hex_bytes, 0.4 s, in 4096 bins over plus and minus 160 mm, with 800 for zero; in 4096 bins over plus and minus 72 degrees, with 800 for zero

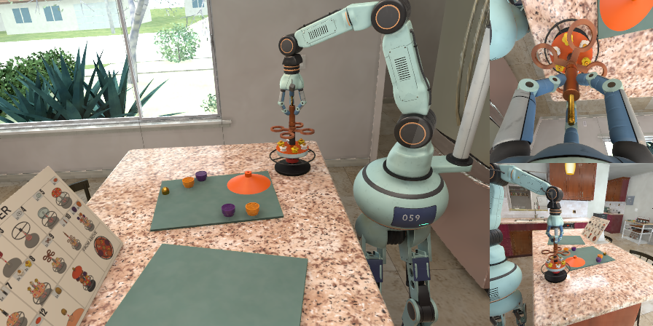R 159 424 1374, 0 100 1, -81 0 59, 18, tips 0 -18 146, 15 8 145, -14 8 145. Base. Camera 1590, -3 42 91, 100 6 0

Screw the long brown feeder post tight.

8047F68018017FFCFFF98800800800800800800800800800800800800
